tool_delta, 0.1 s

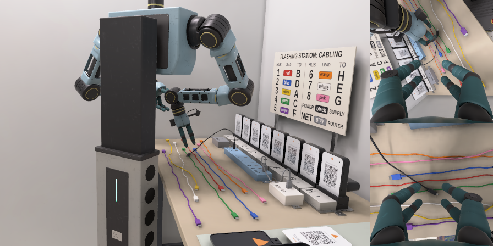R 30 337 1379, 34 94 3, 11 -1 -99, 39, tips 19 -28 131, 19 27 131, -19 28 131, -19 -27 131. L -72 193 1527, 61 70 -37, -61 71 36, 39, tips 19 27 131, 19 -28 131, -19 -28 131, -19 28 131. Base. Camera 407, 1 18 98, 100 -3 0

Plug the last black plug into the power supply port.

R499502498492501524501t500501500i500500500m500500500r500500500 L500500500500500500499i500500500 B500500500
